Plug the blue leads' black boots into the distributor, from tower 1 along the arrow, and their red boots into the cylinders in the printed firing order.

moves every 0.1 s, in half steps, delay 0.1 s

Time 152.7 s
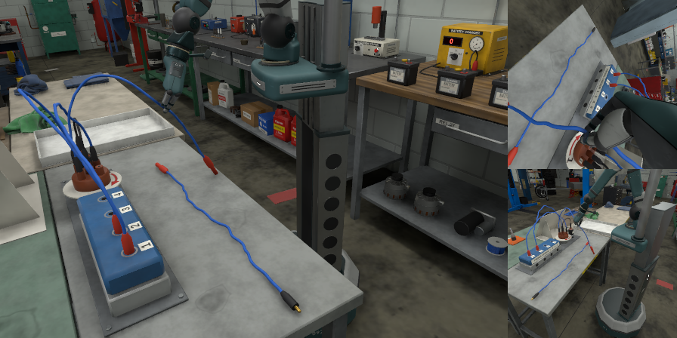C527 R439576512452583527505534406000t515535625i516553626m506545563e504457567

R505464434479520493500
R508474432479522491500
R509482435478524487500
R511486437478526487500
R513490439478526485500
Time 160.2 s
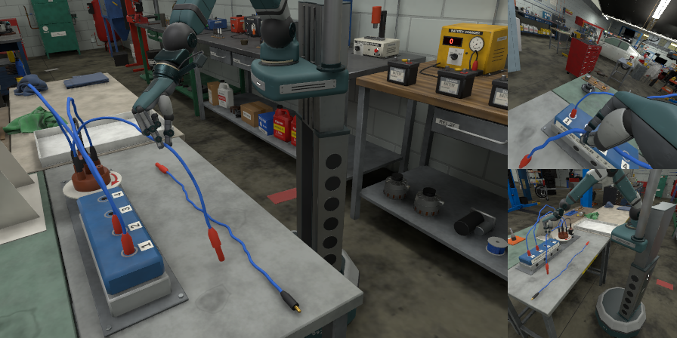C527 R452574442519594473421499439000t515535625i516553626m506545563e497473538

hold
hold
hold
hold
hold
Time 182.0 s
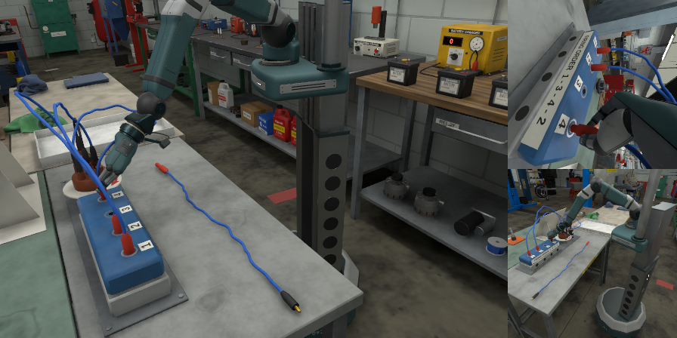C527 R404609461432574500501501400005t515533624i515561625m507545562e473499530

R504542503
R504536503
R503530505
R502526502
R502512500
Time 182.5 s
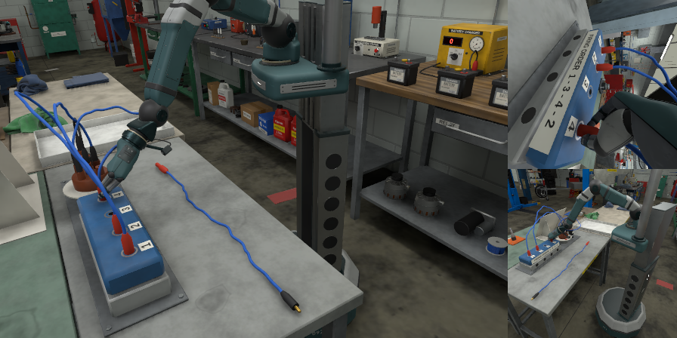C527 R404614461432573500500500400005t513533623i515562625m507545562e471502529

R502498498
R503494496
R502494498
hold
hold
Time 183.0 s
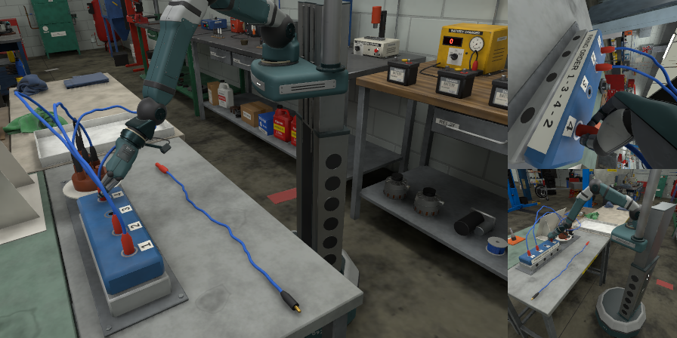C527 R404613461433574501500502400005t515533624i515561625m507545562e472501529

R502496498t502520493i504480493
R502498498t499500500i500499500
Rt500498500i500502500
R504496499t500496500i499504500
R510484499t500490500i499511500m500500502
R518470501500498500500t500482499i499517500m500497504
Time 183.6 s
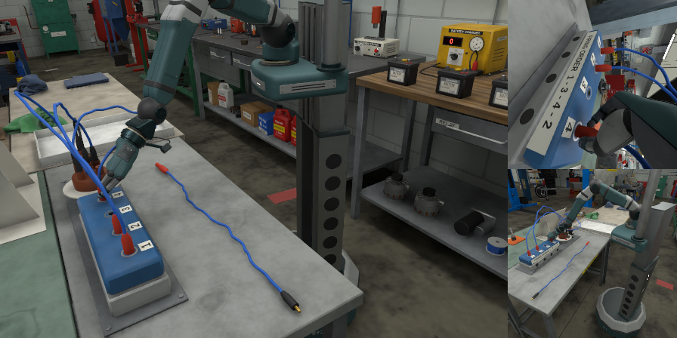C527 R405612461433574501501502400011t515528624i516564625m507545562e472501529

R528452502500496500500t500485500i500513500m500499508
R536440501500496500500t500492500i500507500m500499509
R548432501496498497500
R563430501493500493500t500501500m500500504
R576440503486506486500
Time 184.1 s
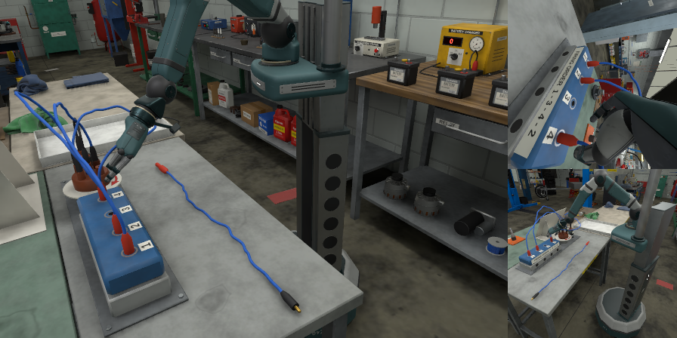C527 R415597460434575497503499400032t515513624i515579626m507543573e479489533

R584456504481510479500
R585468502479512475500
R581476497480514473500
R578486489478514473500
R577496483478512473500
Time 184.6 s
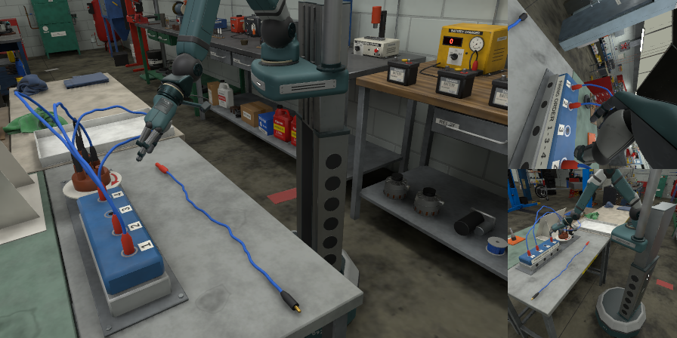C527 R438587460450586488491482402032t515514624i515579626m507543574e491475539

R574502474480510473500
R572508466480510471500
R568516459480510471500
R567522455482510469500
R566526449482510469500
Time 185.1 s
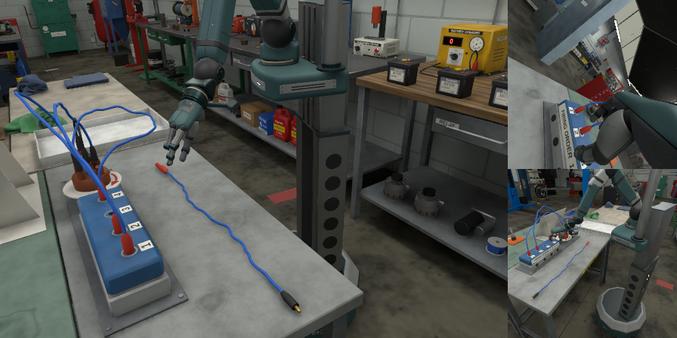C527 R458590452472593475474468409032t515514624i515579626m507543574e497475536

R564528447482510469500
R562528446482510469500
R562528446482508469500
R564530447484508469500
R562530448484508467500
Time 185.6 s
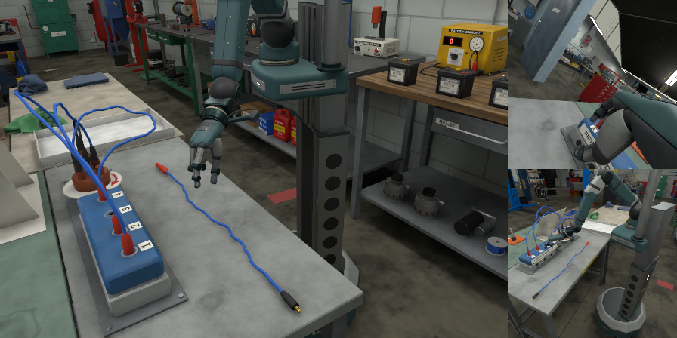C527 R475598437497592462456464417032t515514624i515579626m507543574e501483526

R562528448484510467500
R562528448486508468500
R562528448486508468500
R560530448487508466500
R560530448489508466500
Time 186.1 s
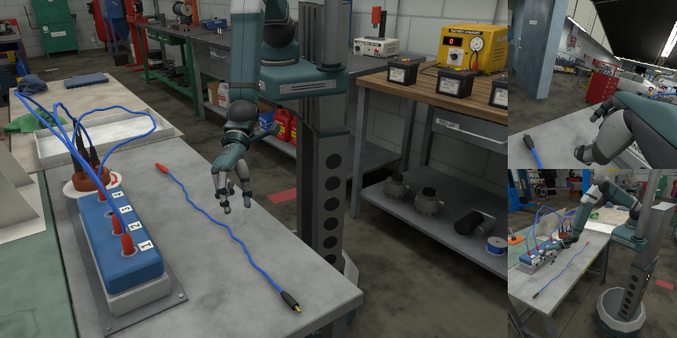C527 R493605422521584449439470426032t515514624i515579626m507543574e506494516

R562530448489508466500
R560534450489508466500
R558540450491508464500
R557554452493508467500
R553568455492506471500
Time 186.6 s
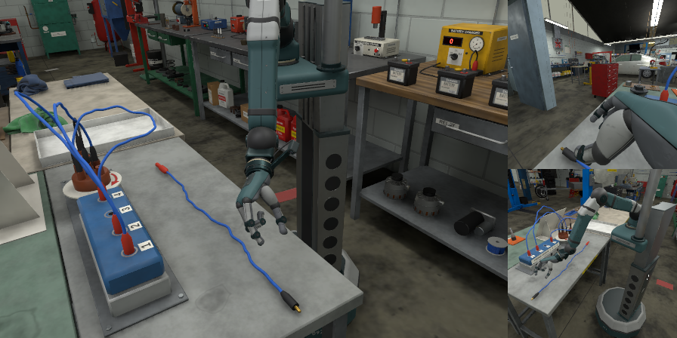C527 R510615407541568440427486434032t515514624i515579626m507543574e512509507

R537576469493506479500
R520574485496504487500
R507554495499502494500
R500534500
R498518502
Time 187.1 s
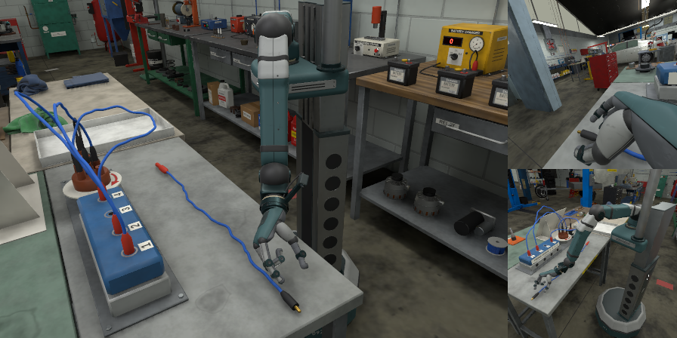C527 R517632401549560436423495436032t515514624i515579626m507543574e516530502

R498510502
hold
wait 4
R498500502
hold
hold
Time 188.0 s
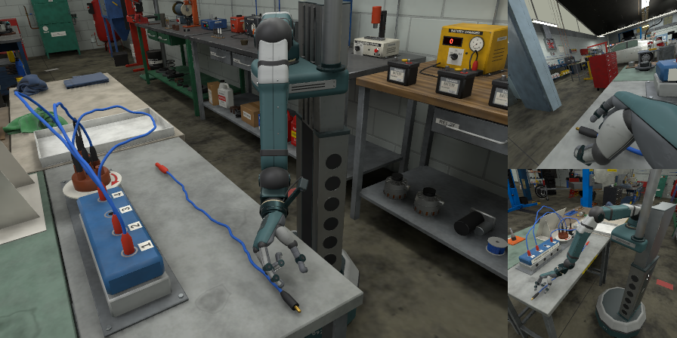C527 R517634401549560436423495436032t515514624i515579626m507543574e516532502

hold
R495504491504500501500t500505500i500495500
R491512480508502499500
R488522474512502498500i500495500
R486528472514502498500t500504500i500494500
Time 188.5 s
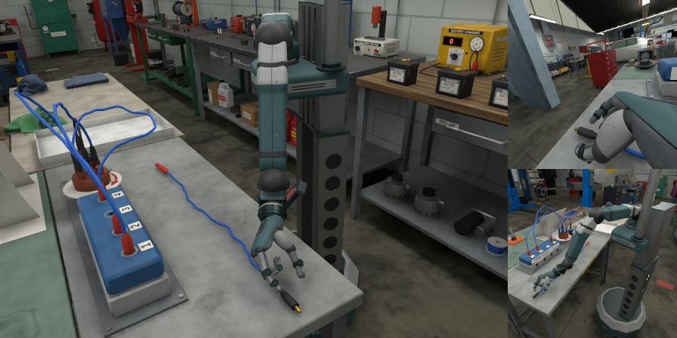C527 R516636399549562438423498437026t515518624i515575626m507543574e516534502

R488528482510502499500t500504500i500494500
R493524493i500494500
R496514497t500503500i500494500
Rt500503500i500494500
Rt500504500i500494500
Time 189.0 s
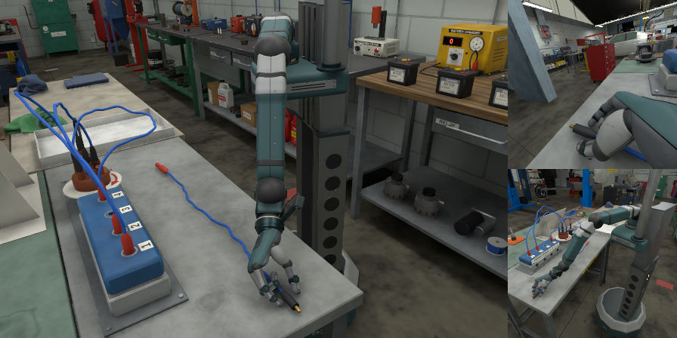C527 R514642395548565442422502437017t515522624i515567626m507543574e515542502

Rt500504500i500494500
Rt500504500i501494500
Rt500504500i501493500
Rt500504500i501493499
Rt500504500i501493499
